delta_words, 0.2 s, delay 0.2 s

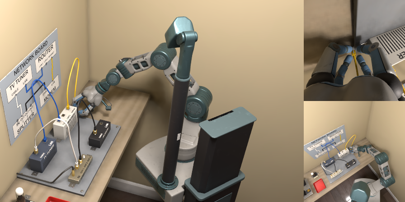R -279 1278 1562, -68 72 -14, -67 -68 -31, 25, tips 0 -22 158, 22 0 158, 0 22 157, -22 0 158. Base. Camera 1312, 4 61 79, 100 -7 0

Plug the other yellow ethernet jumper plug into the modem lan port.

R right 0 close 23t500502500i498500500m500481493r518500493 B500500500
